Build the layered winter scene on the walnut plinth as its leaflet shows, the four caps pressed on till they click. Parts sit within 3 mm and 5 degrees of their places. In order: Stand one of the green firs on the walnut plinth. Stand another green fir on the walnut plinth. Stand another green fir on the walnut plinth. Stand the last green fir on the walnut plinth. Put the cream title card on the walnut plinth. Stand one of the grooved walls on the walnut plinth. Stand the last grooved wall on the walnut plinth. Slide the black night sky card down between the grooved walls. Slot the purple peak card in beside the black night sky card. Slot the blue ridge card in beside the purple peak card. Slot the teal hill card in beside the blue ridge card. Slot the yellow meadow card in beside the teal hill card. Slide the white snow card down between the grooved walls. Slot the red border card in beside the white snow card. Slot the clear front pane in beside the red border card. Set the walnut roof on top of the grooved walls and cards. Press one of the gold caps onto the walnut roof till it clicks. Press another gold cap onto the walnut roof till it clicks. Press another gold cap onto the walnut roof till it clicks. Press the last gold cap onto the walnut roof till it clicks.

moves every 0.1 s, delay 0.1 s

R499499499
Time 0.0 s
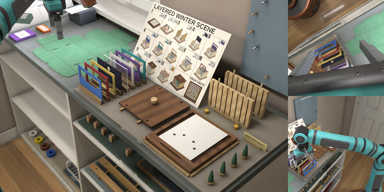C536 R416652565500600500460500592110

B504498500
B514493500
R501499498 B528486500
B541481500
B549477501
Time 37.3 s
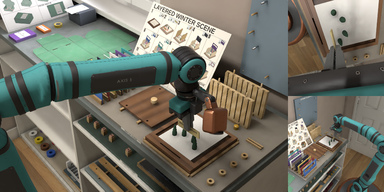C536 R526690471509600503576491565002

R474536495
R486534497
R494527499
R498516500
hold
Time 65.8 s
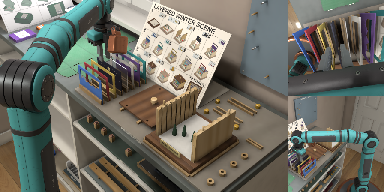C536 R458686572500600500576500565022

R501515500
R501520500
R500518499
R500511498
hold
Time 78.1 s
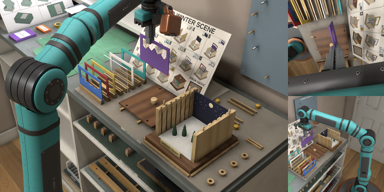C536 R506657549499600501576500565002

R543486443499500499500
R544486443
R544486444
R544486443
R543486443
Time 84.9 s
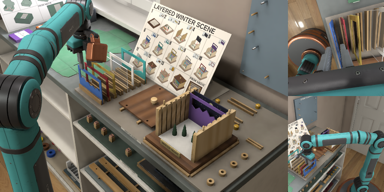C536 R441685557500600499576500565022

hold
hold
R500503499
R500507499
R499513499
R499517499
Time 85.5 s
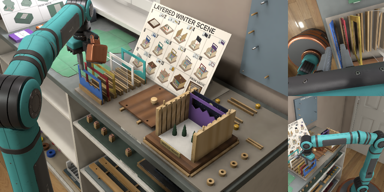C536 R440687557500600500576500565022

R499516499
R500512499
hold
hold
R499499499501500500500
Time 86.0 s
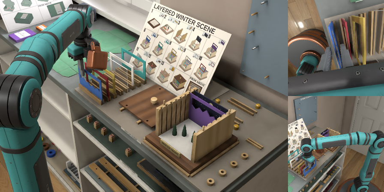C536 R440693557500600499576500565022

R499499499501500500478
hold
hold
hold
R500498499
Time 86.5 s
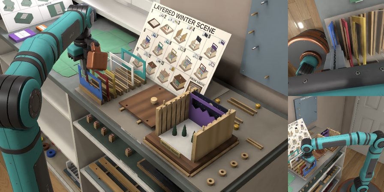C536 R440693557500600500576500565002

R500492499
R500484499
R500469498
R502456497
R507444494
R514439490
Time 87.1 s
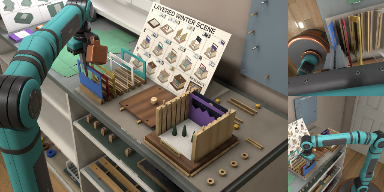C536 R441682557500600500576500565002

R525443483
R536451476
R546464470
R553476466
R556486464
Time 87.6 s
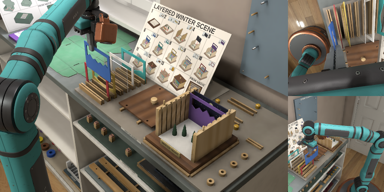C536 R455661549499600501576500565002

R558491463
R558493463
R559494463
R559494463
R559494463
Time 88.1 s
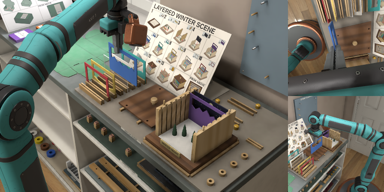C536 R479658534499600501576500565002

R559494463
R559494463
R559494463
R559494463
R559494463
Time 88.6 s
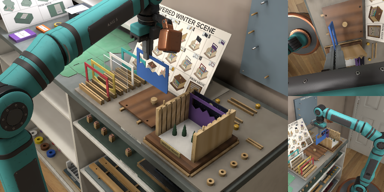C536 R505655518499600501576500565002

R559494463
R558494463
R557495464499500499500
R551496467
R543498472
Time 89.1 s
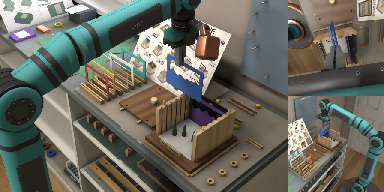C536 R527653505499600501576500565002

R530501480
R519504487
R509503493
hold
hold
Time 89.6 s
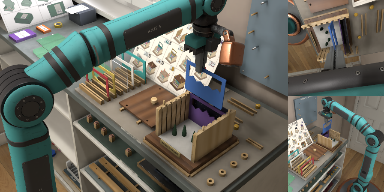C536 R540654496500600500576500565002

hold
R500506500
R500513500
R500521500
R499526499
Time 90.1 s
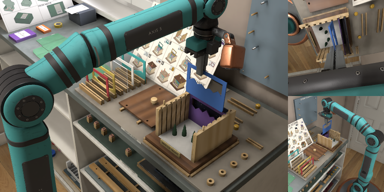C536 R541657497500600500576500565002

R499532499
R499538499
R499545500
R499549500
R498546499
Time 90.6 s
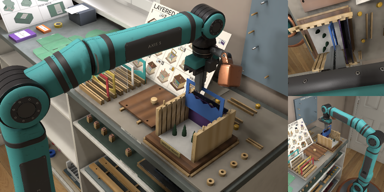C536 R541673497500600500576500565002

R499539499500500499500
R499528499
R499519499
hold
hold
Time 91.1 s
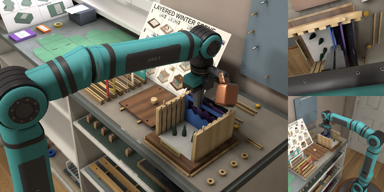C536 R541687497500600500576500565002

hold
hold
R499500500500500500510
hold
hold
hold
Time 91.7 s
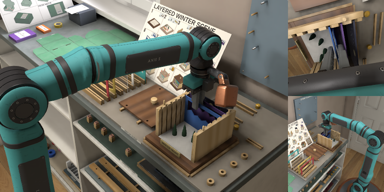C536 R541688497500600500576500565012

R499495499
R499489499
R497478502
R494467508
R487463520
R478467534
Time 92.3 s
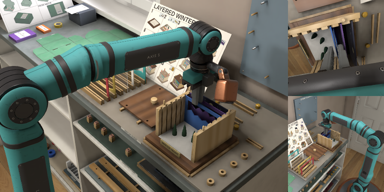C536 R540680498500600500576500565012

R471478546500500500510
R466489553
R464498556
R464503557
R464506557
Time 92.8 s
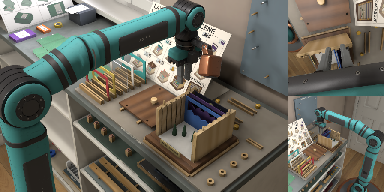C536 R527673519501600500576500565022

R464507557
R463507557
R463507557
R464507557
R464507557
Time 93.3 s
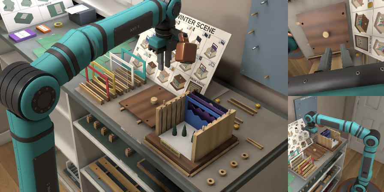C536 R512676543501600499576500565022

R464506557
R464507557
R464506556
R464507556
R464507555
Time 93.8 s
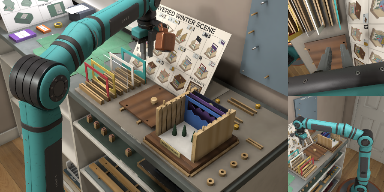C536 R496679568501600499576500565022

R466507554
R469508548
R475507540
R482508528
R489509516
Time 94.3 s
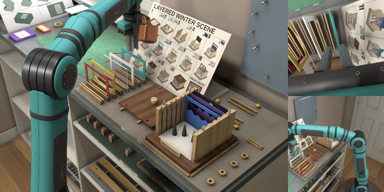C536 R484683588501600499576500565022

R495507506
R498504501
hold
hold
R499499499
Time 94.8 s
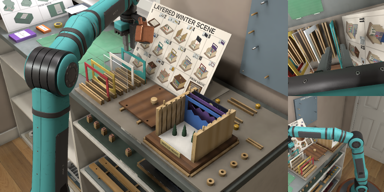C536 R482686593500600500576500565022

hold
R499503499
R500510498
R500516498
R500519498
R499515499
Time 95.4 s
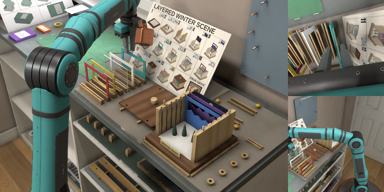C536 R482689593500600500576500565022

hold
hold
hold
R500499498500500500478
hold
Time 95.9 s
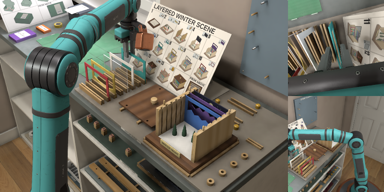C536 R481693593500600500576500565022

hold
hold
R499497499
R499491499
R500483498
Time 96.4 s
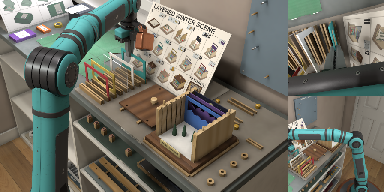C536 R482693592500600500576500565002

R501468496
R503455492
R509448481
R516449468
R524457454
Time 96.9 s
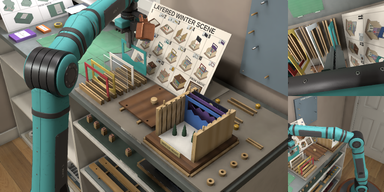C536 R483678589500600500576500565002

R529467446
R531476442
R532481440
R532484439
R532485438
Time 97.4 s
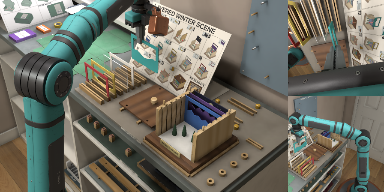C536 R496666566500600500576500565002

R532485438
R533485438
R533485439
R533485439
R533485438
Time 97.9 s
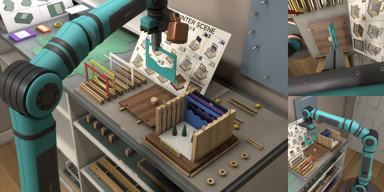C536 R510660540500600500576500565002

R533485438
R533485438
R532485438
R533487439
R532489440
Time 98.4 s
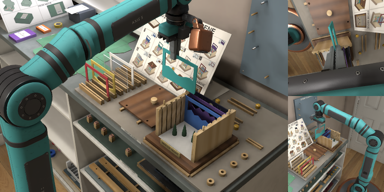C536 R525653514500600501576500565002

R529493445
R524497453
R517503467
R510508481
R504507492
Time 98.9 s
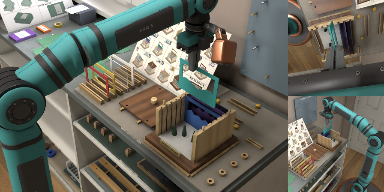C536 R536652494500600501576500565002

R501504497
R500500499
hold
hold
R499505500
R499512500
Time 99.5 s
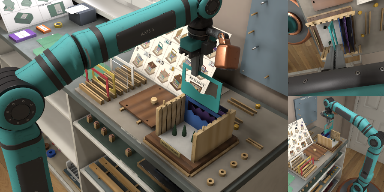C536 R536654493500600500576500565002

R499520500
R499526500
R499532500
R499538499
R499545499
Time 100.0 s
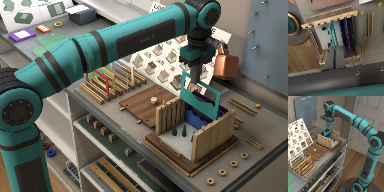C536 R537664493500600500576500565002

R499549499
R499547499
R499540499
R499528499
R499518499
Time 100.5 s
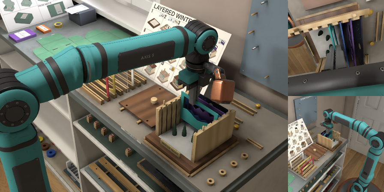C536 R537684493500600500576500565002

R499509500
hold
hold
hold
R499499499500500500510
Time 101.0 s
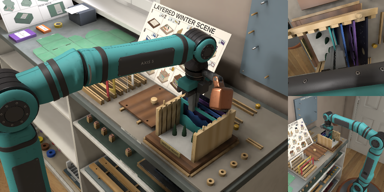C536 R536688493500600500576500565002

hold
hold
hold
R499498500
R499492500
R497484502
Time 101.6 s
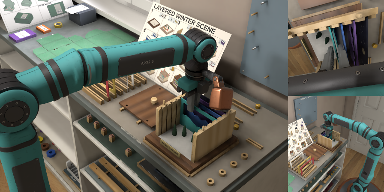C536 R536687493500600500576500565012

R489475508
R478471518500500500510
R464475530
R454484539
R448493544
